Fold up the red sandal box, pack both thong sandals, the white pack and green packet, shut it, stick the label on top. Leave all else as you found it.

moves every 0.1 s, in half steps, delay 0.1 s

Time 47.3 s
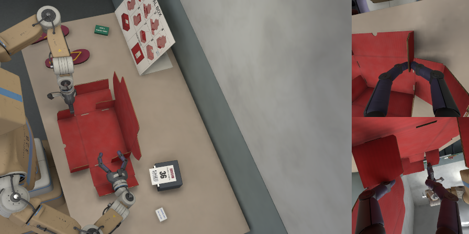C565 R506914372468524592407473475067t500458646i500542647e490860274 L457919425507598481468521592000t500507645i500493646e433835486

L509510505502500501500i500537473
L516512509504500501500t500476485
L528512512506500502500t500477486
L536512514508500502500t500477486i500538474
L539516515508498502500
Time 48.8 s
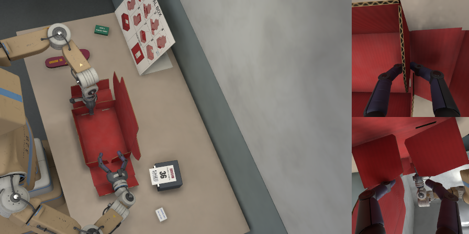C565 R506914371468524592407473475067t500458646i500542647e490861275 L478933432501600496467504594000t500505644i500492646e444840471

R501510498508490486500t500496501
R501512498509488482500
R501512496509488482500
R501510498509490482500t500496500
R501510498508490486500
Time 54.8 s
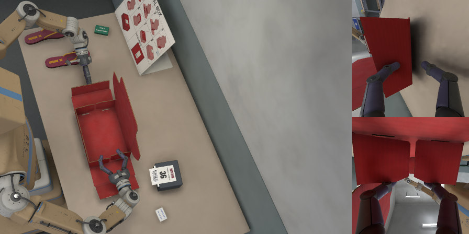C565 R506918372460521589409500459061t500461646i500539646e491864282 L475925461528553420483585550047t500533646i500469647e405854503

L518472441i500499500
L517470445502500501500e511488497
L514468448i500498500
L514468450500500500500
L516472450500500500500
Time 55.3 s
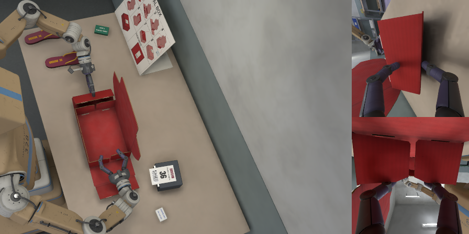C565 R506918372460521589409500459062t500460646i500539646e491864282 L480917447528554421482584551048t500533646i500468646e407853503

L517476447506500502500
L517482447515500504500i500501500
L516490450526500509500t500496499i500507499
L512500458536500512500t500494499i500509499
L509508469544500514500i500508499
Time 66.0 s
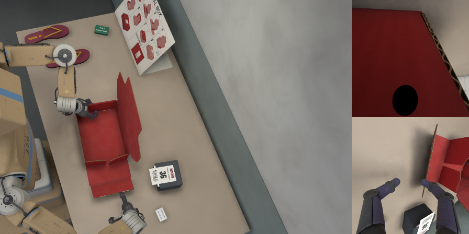C565 R524924319483586549473448581045t500469646i500531647e488837265 L484936433552581527464492593002t500512644i500493642e451842452

R463534500502508499500 Lt500501500i500499500
R465532499502508499500 L497498503t500503500i500497500
R477520500 L496496505496504499500t500503500
R491504502500502500500 L495494505494510498500
L494492507492514498500
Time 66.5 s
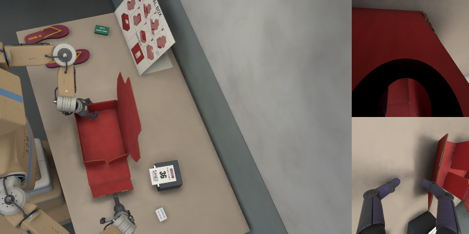C565 R516932319486585551477447582045t500469646i500531647e484841259 L484935433552581526464493593010t500516645i500489643e451841453

L496492505492512498500t500499499
L498496501496508499500
L498500499t500497498
L498504499t500496498i500502499
L498504501
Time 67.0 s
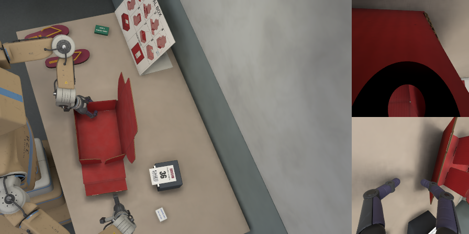C565 R516932319486585551478448582045t500469646i500531647e484841259 L484935434555582518473498596014t500519645i500488643e449840461

L498504501t500495499i500502499
hold
Lt500495499
Li500502500
R491496502 L498500499t500498499i500497501
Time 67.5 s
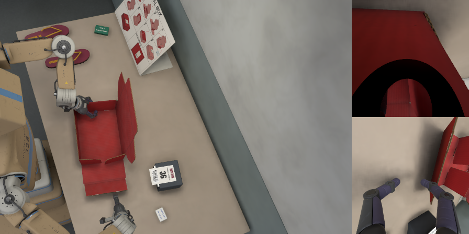C565 R516932319486585551478448582045t500469646i500531647e484842259 L484936434555582518472497596012t500518644i500489643e449841461

R462496502502508501500 L498494499t500501500i500493502
R439496502506514502500 L498488499t500502501i500490503
R452496501506512502500 L496482499t500503501i500491503
R481496501502504501500 L496482501t500503501i500493503
L496488505498504499500t500503501i500496502
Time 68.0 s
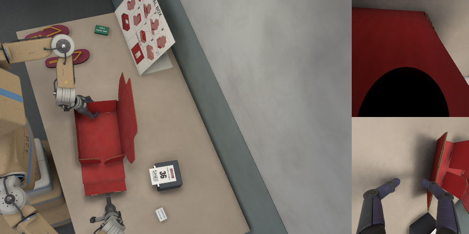C565 R507932319489584554485445582045t500469646i500531647e478843252 L484933434555582518472498596027t500521645i500477647e449839461

L495494509498508499500
L493498511500510500500i500501500
L492498508500508500500t500499500i500503499
L495504505500504500500t500495499i500510497
L499510504t500492497i500516495
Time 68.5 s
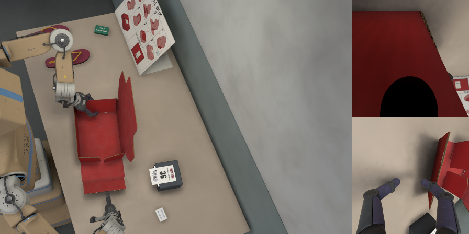C565 R507932320489584554484445582045t500469646i500531647e477843252 L483933436556582514479498598032t500523646i500474648e447838466

L501514502t500490497i500516495e495522511
L500514500i500510497e495526511
L498508499
L498506499500502500500t500495499i500501500
Lt500497499i500499501
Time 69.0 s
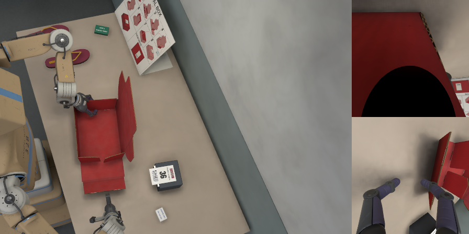C565 R507932319489584554484445582045t500469646i500531647e478843252 L483935436555582514479497598015t500519645i500486644e446841468

Lt500498500i500497502
Lt500498500i500497502
Lt500499500i500497501
Lt500498499
L496494499t500494498i500502499
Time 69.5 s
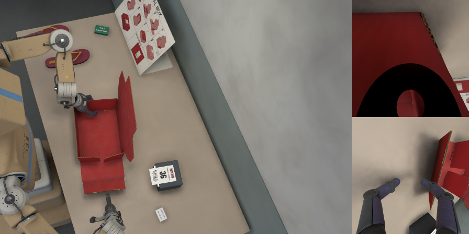C565 R507932320489584554484445582045t500469646i500531647e478843252 L484936436555582514479497598020t500520646i500483646e446842468

L494486500t500492497i500504498
L494484498t500489496i500511496
L494488498t500490496i500511496
L496492499t500491497i500511497
Lt500491497i500508498
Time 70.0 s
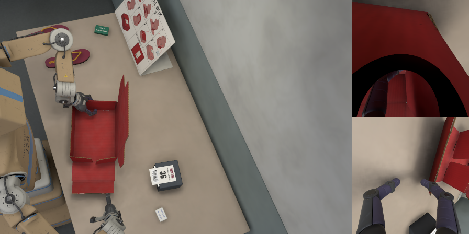C565 R507932320489584554484445582045t500469646i500531647e477843252 L483934436556582514479498598011t500515644i500487644e446840468

Lt500491497
Lt500491497i500507498
Lt500491497
Lt500491497i500507498
Lt500490497i500508498
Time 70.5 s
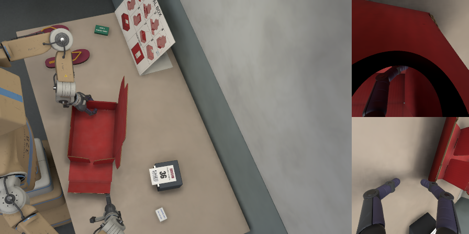C565 R507932320489584554484445582045t500469646i500531647e477843252 L483933436556582514479497598006t500513644i500489645e446840468

Lt500490496
Li500508497
hold
R498494501t500503501i500496500
R488462497498510499500t500505501e484484483
R477422494496524499500t500504499i500493498e457472459
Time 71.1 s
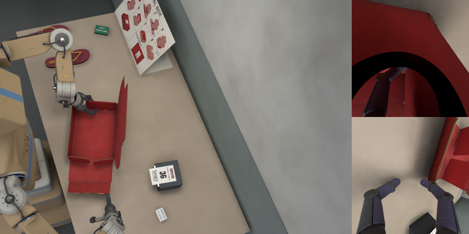C565 R507929319491584554487445583040t500471647i500528647e475841250 L483933436556582514479498598005t500511645i500490645e446840468

R467408506496526499500t500509498i500487497 Lt500490496i500510497
R462418525496518501500t500503500i500498500
R459430551494510500500t500503501i500498502
R456446571492504500500t500500501i500500501
R456456585493500502500t500506498i500491498
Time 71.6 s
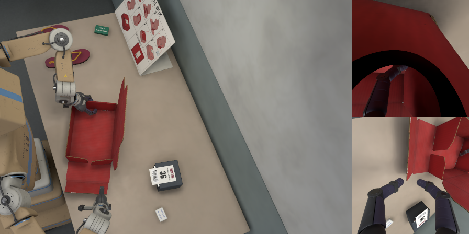C565 R498910326500586551499449586028t500477646i500522646e469837245 L483933436556582514479498598005t500511645i500489646e446840468

R458462590493500502500t500502499i500498499
R466470594494500500500t500505498i500494498e570460584
R471480598t500499501i500503501e565460595
R478488602498500501500e561470608
R483494605496500501500
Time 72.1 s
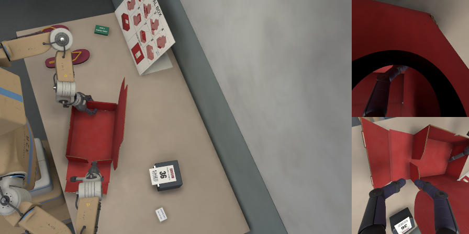C565 R490903351499589545499455589020t500481645i500517645e486827264 L483933436556582514480498598005t500511645i500489646e446840468

R485496606496500499500i500502501
R485498608498500499500
R485498606498500499500
R486500604496500499500e509494619
R488516596496500499500e501504610
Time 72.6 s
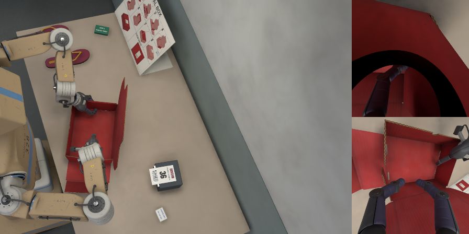C565 R486903380499591541499459591024t500480646i500520647e497823297 L483933436556582514480498598005t500511645i500489646e446840468

R490538589496500499500e494518604
R494560567496500499500
R497578547
R499588525498500499500
R500590506 Lt500491496i500509496
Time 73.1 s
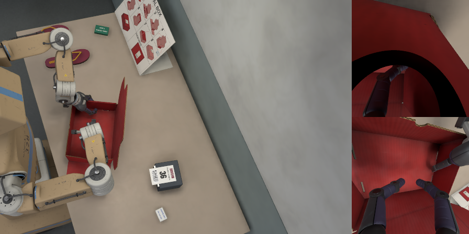C565 R485918400499593538499462593024t500480646i500520647e496830323 L483933436556582513480498598005t500511645i500489646e446840468

R499574498 Lt500496499i500504499
R499550496 Lt500501500i500499500
R499532496 L497494497t500503500i500497500
R499524498 Li500497500
R499512498 L498490499
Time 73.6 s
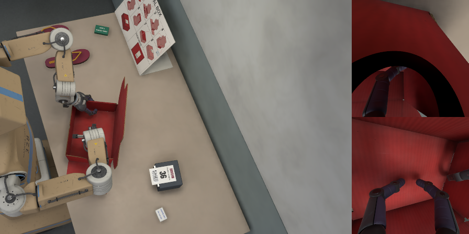C565 R485934400499593537499463593022t500482645i500520647e495843327 L483933436556582513480498598012t500515646i500486647e446840468

R498508499t500496502 L498488499t500500499
Rt500494503 L498490499t500499499
Rt500492503 Lt500498499i500502499
Rt500491504
Rt500490504 Lt500497499i500503499
Rt500489504 Li500503498
R499506498t500488504 Lt500496498i500504498
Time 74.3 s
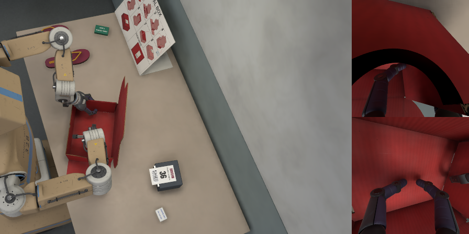C565 R485935400499593537499463593019t500484644i500520647e495844327 L483932436556582513480498598016t500517646i500484646e446839468

Rt500487505 L499496498
Rt500486505 Lt500496498
Rt500485505 L499496496t500499500i500501500
Rt500485504 Lt500498500i500505499
Rt500484504 Lt500494498i500509497
Rt500483504
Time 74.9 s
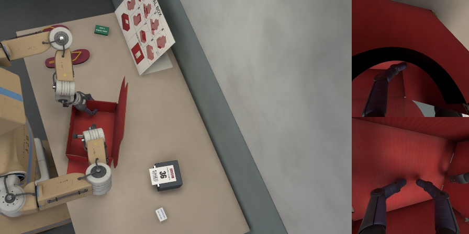C565 R485934400499593537499463593021t500483645i500520647e495843327 L483932436556582513480498598016t500518646i500485646e446839468

Lt500494498i500505498
Rt500482504 Lt500496499i500501500
Lt500494498i500502499
R497508495500502500500t500482504e499500504 L498496499t500491497i500508497
R495506496t500481504 L497496503t500489496i500511496
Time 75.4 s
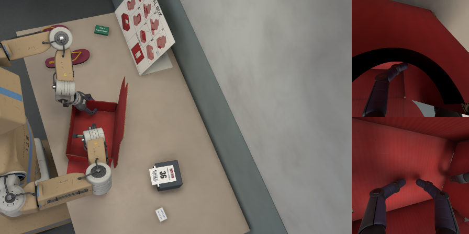C565 R485934401499593537499463593022t500482645i500520647e495843327 L483932436556582513480498598012t500516645i500487645e446839468

R495506496500502500500 L496496505i500511496
R493506496500504500500t500483504 L497496503t500491497i500511496
R493506496 L497496503t500492497i500511496
R495506496t500485504 L496496505i500512495
R507506496500490500500t500486504 L499494504501494498500t500494498i500511496
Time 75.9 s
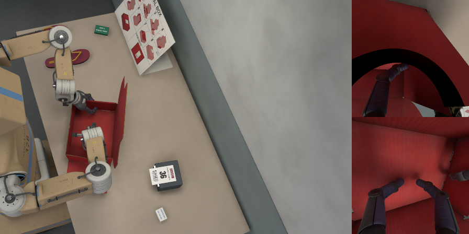C565 R485933401501593538502462593026t500478646i500520647e495842328 L483932437556582513480498598005t500511644i500489645e445839469

R519506497500480500500t500487503 L499496502501490498500i500514494
R534508497500476500500t500488503 L500496500502490501500
R537508500500476500500t500489503 L498496499502490501500t500493497i500515494
R537508500500476500500t500490502 L498496499500490500500t500492497
R534508503501476498500t500490502 L498496499500488500500
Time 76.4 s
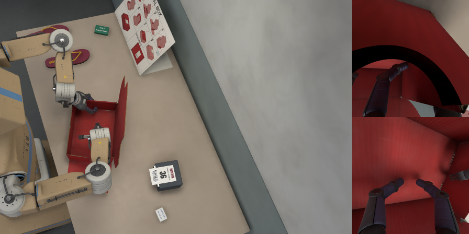C565 R490933402493593537485463592026t500478647i500520647e495841328 L483932437555582518472498596005t500511645i500489646e447839466

R534508505501476498500t500491502 L499496498502488501500
R529506506501478498500 L499496498500490500500
R520506503502486499500t500491503 L499498498500494500500
hold
Rt500492503
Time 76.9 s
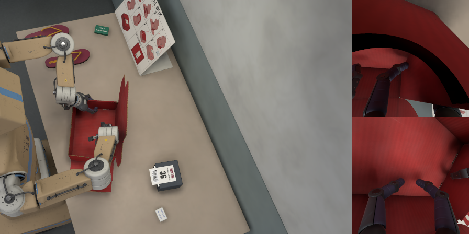C565 R497934403487593535469463587025t500479646i500520647e494841331 L483932437553582522465498594005t500512645i500490646e448840462

R501506496500500500500
Rt500491502
Rt500491502
R501504498501502496500
R502502494503516480500
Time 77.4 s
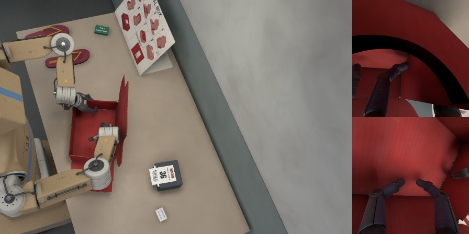C565 R497934403488593535469463588024t500480646i500520647e494841331 L483932437553582522465498594005t500512645i500490646e448840462

R505498491508530463500
R508496488508536457500e501496496
R510494488507532460500t500492502e494498515
R512496493506524471500t500494502e493502519
R518496495505516481500t500497501
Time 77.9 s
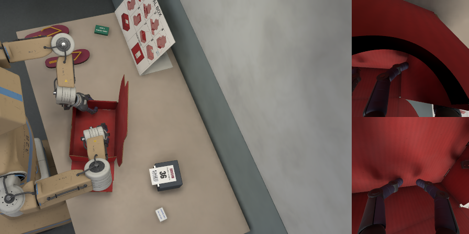C565 R500933402526589538481466592029t500475647i500520647e494840330 L483932437553582522465498594005t500512645i500490646e448840462

R528498497503508490500t500499501
R529500500501500496500t500501500
R529500506501490498500t500501499
R528498512501484498500t500501499
R527496516501482498500t500501500
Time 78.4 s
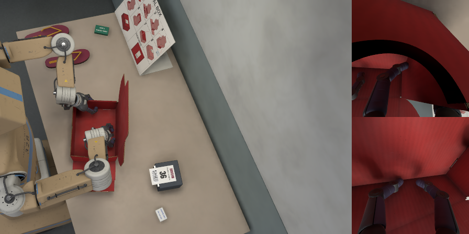C565 R508933403531586540479465591027t500476647i500520647e494841330 L483932437553582522465498594005t500511645i500490646e448840462

R524496517500480500500t500502500
R524496519500478500500
R521498520502478501500t500502499 Lt500490496
R521498522502478501500
R517496519501480498500
